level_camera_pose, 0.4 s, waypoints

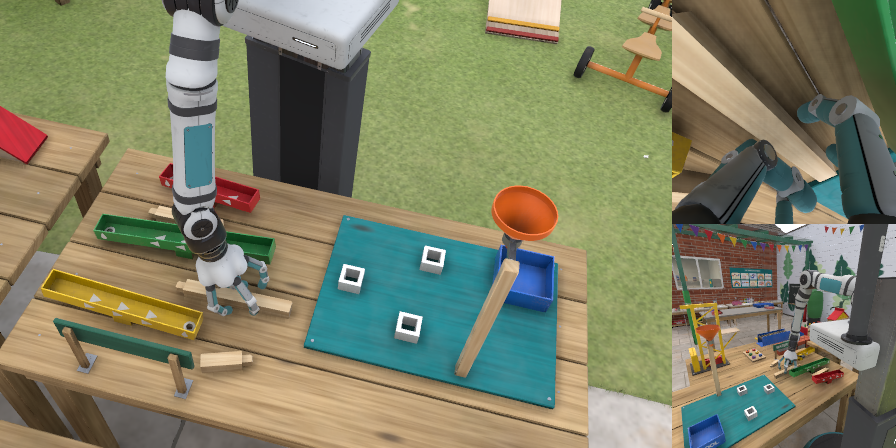R -134 1164 730, 25 97 -5, 95 -26 -19, 76, tips 0 28 100, 33 -11 146, 32 44 147, -32 45 147, -33 -10 147. Base. Camera 1193, 5 78 62, 100 -6 0
R466791432525597495595474481076t500500500i500500500m500500500r500500500l500500500 B500500500

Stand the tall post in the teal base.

R466792432526597495594474480075l500499501
